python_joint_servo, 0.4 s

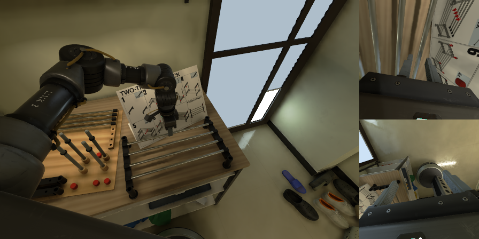R joints 151 59 -133 126 -84 29 -155, 383 -420 394, 0 0 -100, -84 -54 0, 110. L joints 87 18 -111 81 -67 3 94, 557 165 97, -3 -3 -100, 87 50 -4, 31. Torso joints 843. Head 13 49. Camera 126 16 706, 64 14 -76, 22 -98 0
right.servo_j([2.634, 1.029, -2.321, 2.202, -1.464, 0.513, -2.707])
right.gripper.move(0.110)
left.servo_j([1.523, 0.313, -1.940, 1.412, -1.173, 0.056, 1.634])
left.gripper.move(0.031)
torso.move(0.843)
head.move(0.221, 0.861)

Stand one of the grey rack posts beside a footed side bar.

right.servo_j([2.635, 1.030, -2.321, 2.203, -1.465, 0.512, -2.708])
left.servo_j([1.610, 0.560, -1.899, 1.734, -1.189, 0.028, 1.565])
left.gripper.move(0.032)
